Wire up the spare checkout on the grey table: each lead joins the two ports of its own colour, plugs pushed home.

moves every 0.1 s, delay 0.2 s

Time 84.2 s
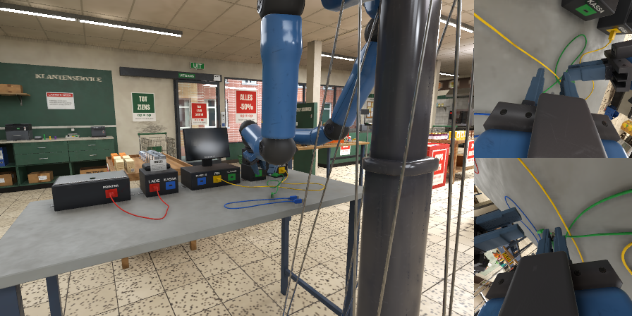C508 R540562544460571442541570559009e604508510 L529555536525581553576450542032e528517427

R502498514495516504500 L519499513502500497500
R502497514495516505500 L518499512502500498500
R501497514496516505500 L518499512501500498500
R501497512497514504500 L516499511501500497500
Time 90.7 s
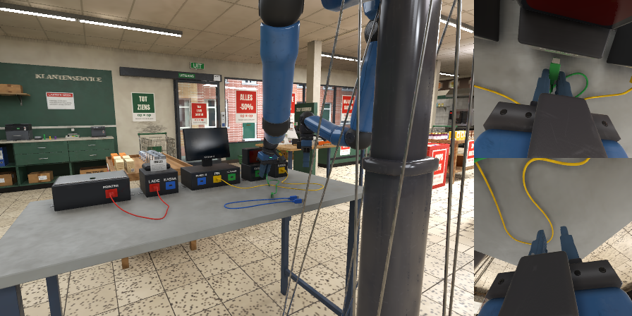C508 R586557564500600500528500596028e616516492 L534570571484594530587500549016e534501475

L497499505
L497499506
L497500505
L497500504
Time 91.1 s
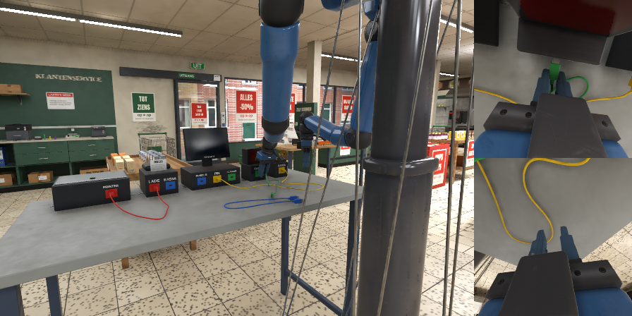C508 R587557564500600500528500596028e616516492 L533570573484594530588500548016e534499478

L497500504
hold
hold
L495500507
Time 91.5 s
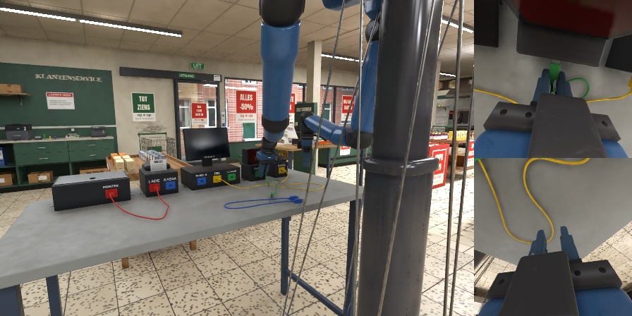C508 R587557563500600500528500596028e616516492 L533570574484594530588500548016e534499478

L494500510
L492500512
L491500514
L492500513501500501500
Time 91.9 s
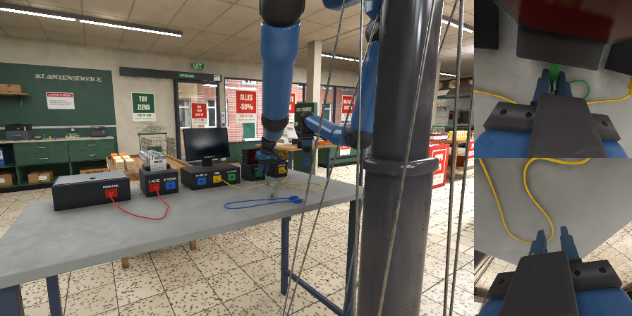C508 R587556563500600500528500596028e616516492 L532570575484594529588500548016e534497481

R498502503500500499500
L493500511
L495500508
L497500504
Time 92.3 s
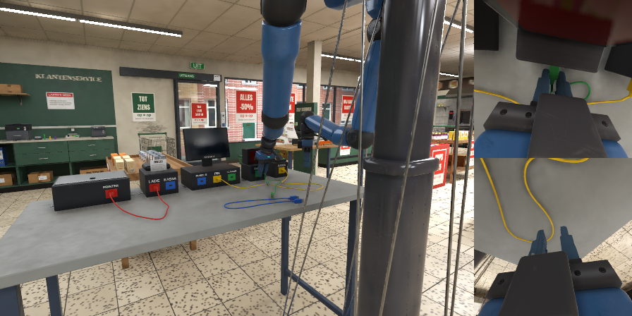C508 R587556563500600500528500596028e616516492 L532570575484595528588500548016e534496482

L499500500
L500500500
hold
L499500500
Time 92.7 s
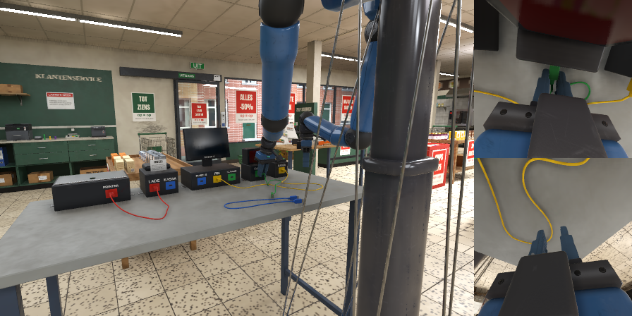C508 R586557564500600500528500596028e616516492 L532570575484594529588500548016e534498480

hold
L499500500500500500516
hold
hold
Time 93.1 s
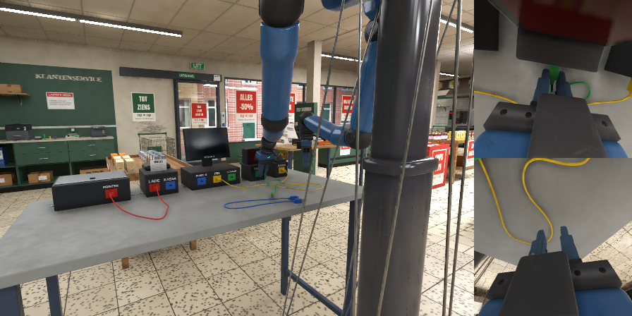C508 R587557564500600500528500596028e616516492 L532570575484594530588500548016e534498480

hold
hold
hold
R500500499 L501498499
R498500497500498500500 L503494497
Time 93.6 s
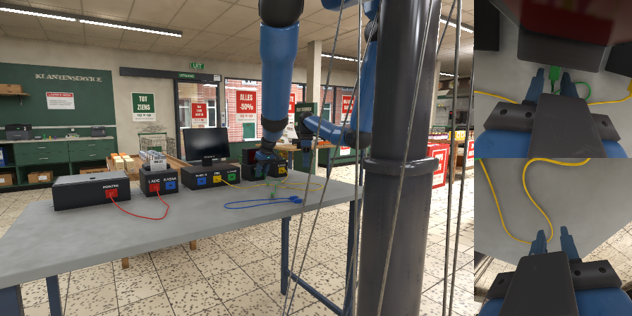C508 R586557564500600500528500596028e616516492 L532570575484594530588500548032e534498480

R495500493500494500500 L504489493
R491500487500490500500 L505482489
R487501482500486500500 L504479484
R485501479500483501500 L496484479501500499500
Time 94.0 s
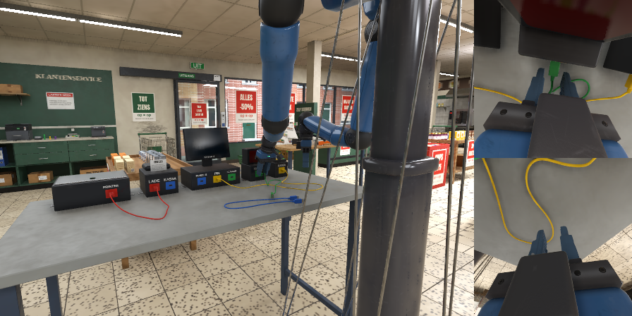C508 R585557562500600500522500598028e616516490 L533566573484594530588500548032e534501475

R484501479500483501500 L486492474502500498500
R483502479500483500500 L478496468502500497500
R483502479500482500500 L473498464502500496500
R484502478500483500500 L471498462502500496500
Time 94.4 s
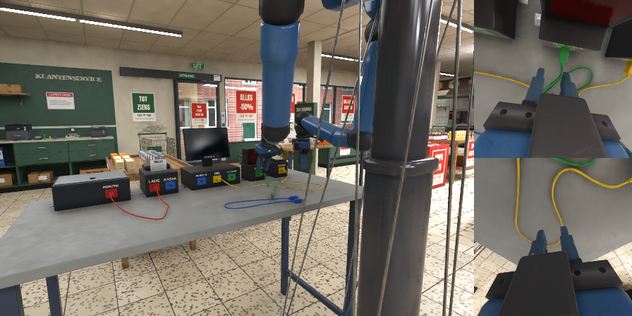C508 R578558553500600500496500600028e617517485 L529560563486594532588497548032e531509462

R484501478500483500500 L471498461502500497500
R484501479500482500500 L472498462502499497500
R485502479499483500500 L472498462502499496500
R484502479499483500500 L471498462502500496500
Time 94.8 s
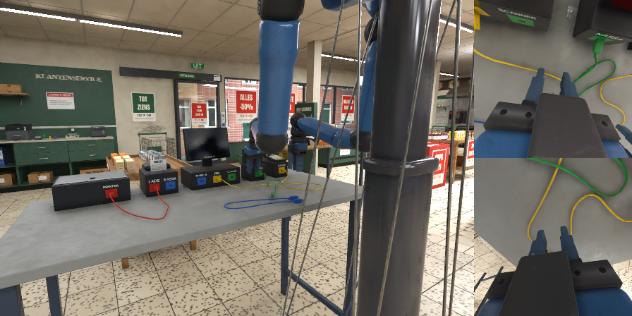C508 R570559544500600501469500595028e618517482 L516559546492593535588490547032e526515445

R484501479500483501500 L471498462502500496500
R484501479500483501500 L472498462502500496500
R484502479500482500500 L472497462502500497500
R484502479500483500500 L472497462502500497500
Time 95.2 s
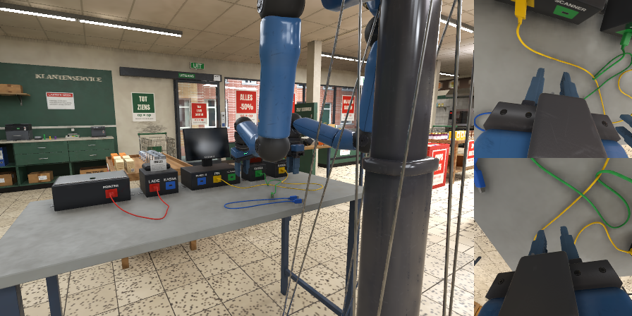C508 R562559534500600500445500584028e618517479 L502558530498593538586483547032e526517430

R484501479499483500500 L472498463502500497500
R484501479499483500500 L476498468501500497500
R483502479500483501500 L481499475501500497500
R484502479500482501500 L488500485
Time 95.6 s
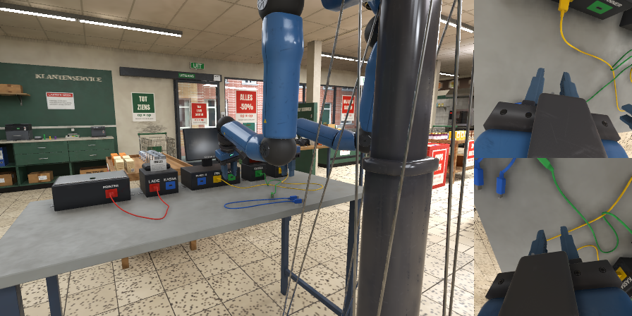C508 R555560525501600500424500566028e617517479 L489557513503591541585476546032e529518422

R484502479500482500500 L495500494
R484501479500483500500
R484501479499483500500
R484502479499483500500 L500499500
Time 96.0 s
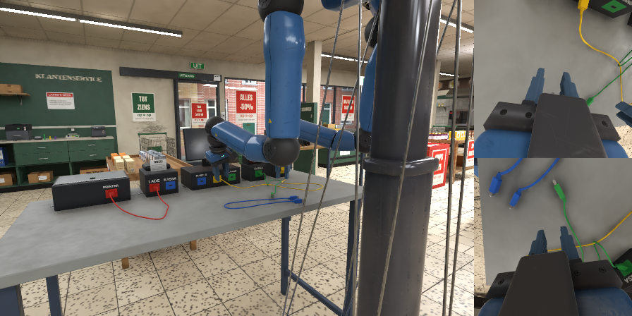C508 R547561516500600501409500542028e616517479 L484557508505591542585474546032e530517421

R484504479500483500500
R485508481500484501500
R487511483499486501500
R492510489499491500500
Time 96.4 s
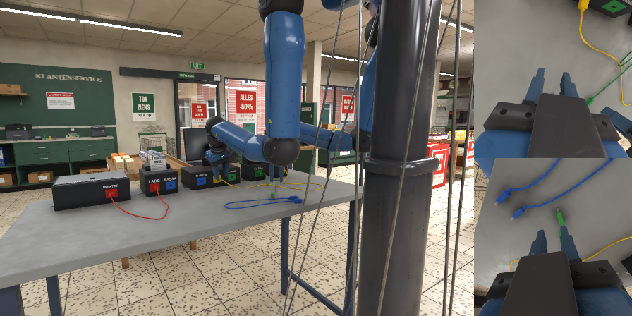C508 R539563507500600501401500517028e613517479 L484557508505591541585474546032e530517421

R496507495500496500500
R499503498
R500500499
hold
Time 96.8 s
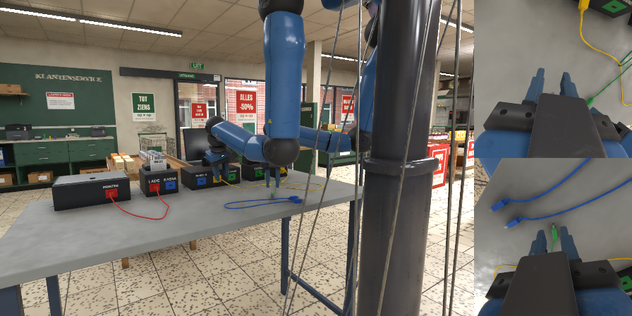C508 R536567503500600500400500505028e611517479 L484557508505591541585474546032e530517421

hold
R500505500
R500510501500501500500
R500516501500503500500
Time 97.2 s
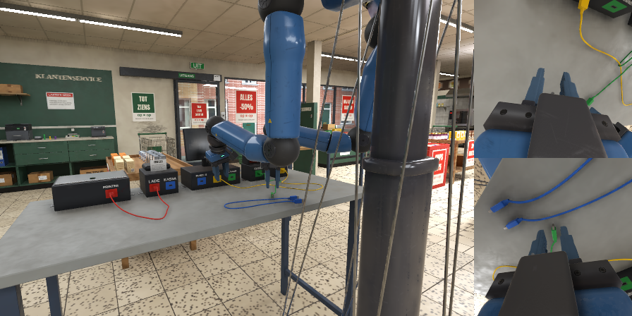C508 R536568503500600500400500506028e611517479 L484557508505591541585474546032e530517421

R501520501500504500500
R501517501500503500500
R500511501500502500500
R500505501
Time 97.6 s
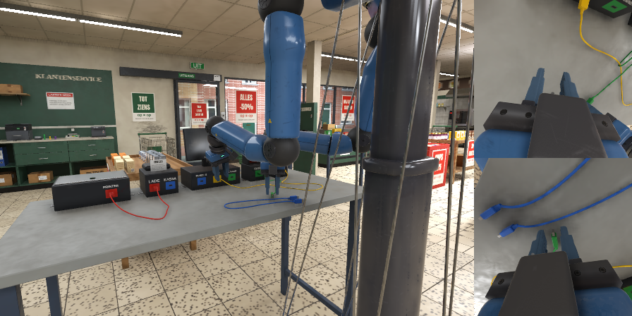C508 R536575503500600500401500510028e612517479 L484557508505591541585474546032e530517421

hold
hold
R500499499500500500472
R500500499
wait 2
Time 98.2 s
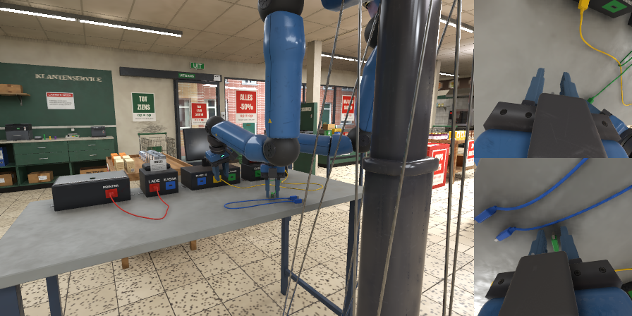C508 R536576503500600500401500511028e612517479 L484557508505591541585474546032e530517421

hold
hold
hold
R500500500
